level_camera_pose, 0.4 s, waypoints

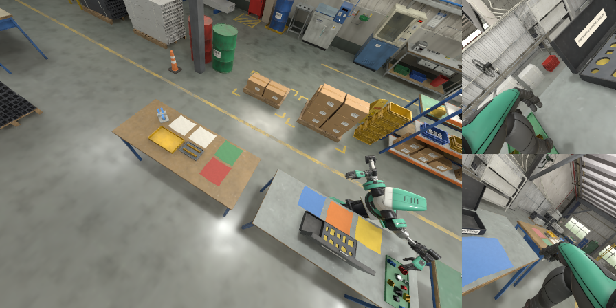R 1479 1422 595, -43 90 -2, -90 -43 -3, 96, tips 15 -12 123, 21 106 124, 4 106 125, -13 107 122, -28 104 102. L 1761 1489 -173, -16 98 -12, 76 20 62, 60, tips 15 -9 124, 24 -84 125, 7 -84 125, -10 -40 66, -21 -39 60. Base. Camera 1737, 11 86 49, 99 -12 0
R870855399457590498410457497096t500500500i500500500m500500500r500500500l500500500 L940872207484598488576520562060t500500500i500500500m500500500r500500500l500500500 B500500500

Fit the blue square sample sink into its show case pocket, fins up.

R870856399457590498410457497096 L953877189490599491570514570060
